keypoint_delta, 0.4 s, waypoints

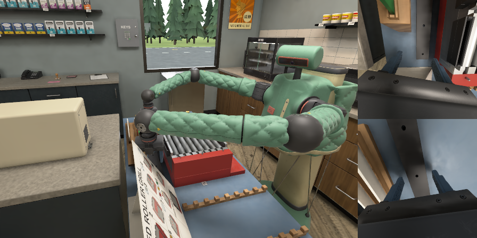R -206 580 1241, 0 100 -1, 94 0 34, 70. L -117 496 701, 1 98 22, 100 -3 6, 72. Base. Camera 613, 0 40 92, 100 0 0

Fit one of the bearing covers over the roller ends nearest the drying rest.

R500500500499501500499501500 L500549508500499500500500499 B500500500
